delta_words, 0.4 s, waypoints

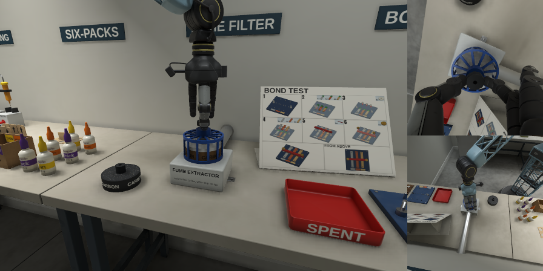R 0 149 609, 1 100 0, -5 0 100, 30, tips 0 -28 176, 30 103 173, 0 26 178, -30 95 176. Camera 334, 0 31 95, 100 0 0

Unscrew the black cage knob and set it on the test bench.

R left 1 up 2 near 1 ccw 42 close 15t500512496i500505497m500480493r500500500
